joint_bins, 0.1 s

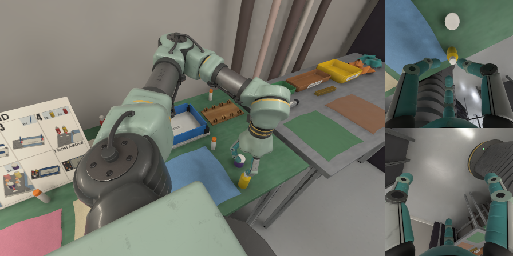R joints 107 7 70 110 24 125 -76, 265 -537 340, 0 0 -100, 0 100 0, 142, tips 0 -82 147, 71 41 147, -71 41 147. L joints 96 61 -105 131 -123 97 40, 369 273 135, 0 0 -100, 100 -2 0, 40, tips 0 28 147, 24 -14 147, -24 -14 147. Torso joints 429. Base. Head 62 45. Camera 64 72 617, 33 62 -71, 88 -47 0

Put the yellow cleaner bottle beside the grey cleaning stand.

128 128 128 128 128 128 128 255 128 128 128 128 128 128 128 128 128 128 127 128 128 128 128 129 71 128 128 128 128 128 128 128 128 128 128 128 128 128 128 128
